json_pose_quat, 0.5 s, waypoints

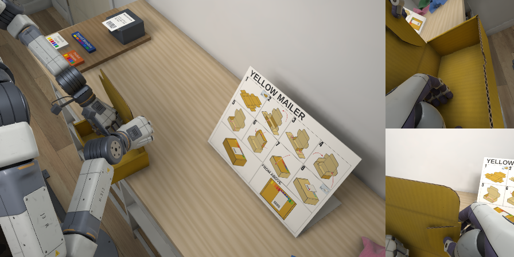R 373 -110 1026, 18 58 -80, 98 -7 17, 0, tips 16 46 119, 19 60 123, 4 61 123, -12 60 120, -27 63 109. L 334 38 877, 0 0 -100, -41 91 0, 49, tips 15 -16 124, 21 -81 125, 4 -78 124, -13 -82 122, -27 -84 109. Base. Camera 72 -798 1907, 38 51 -77, 80 -60 0
{"right": {"position": [0.373, -0.110, 1.026], "rotation": [0.150, -0.676, -0.665, -0.281], "gripper": 0.000, "thumb": [0.016, 0.046, 0.119], "index": [0.019, 0.060, 0.123], "middle": [0.004, 0.061, 0.123], "ring": [-0.012, 0.060, 0.120], "little": [-0.027, 0.063, 0.109]}, "left": {"position": [0.334, 0.038, 0.877], "rotation": [0.002, 0.211, -0.977, -0.001], "gripper": 0.049, "thumb": [0.015, -0.016, 0.124], "index": [0.021, -0.081, 0.125], "middle": [0.004, -0.078, 0.124], "ring": [-0.013, -0.082, 0.122], "little": [-0.027, -0.084, 0.109]}, "base": [0.000, 0.000, 0.000]}

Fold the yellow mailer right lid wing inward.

{"right": {"position": [0.375, -0.108, 1.027], "rotation": [0.146, -0.674, -0.666, -0.285], "thumb": [0.017, 0.066, 0.109], "index": [0.020, 0.037, 0.115], "middle": [0.005, 0.046, 0.119], "ring": [-0.012, 0.056, 0.119], "little": [-0.027, 0.058, 0.109]}, "left": {"position": [0.333, 0.044, 0.866], "rotation": [0.003, 0.212, -0.977, -0.013], "gripper": 0.053, "thumb": [0.015, -0.014, 0.124], "middle": [0.004, -0.081, 0.126], "little": [-0.028, -0.084, 0.109]}}
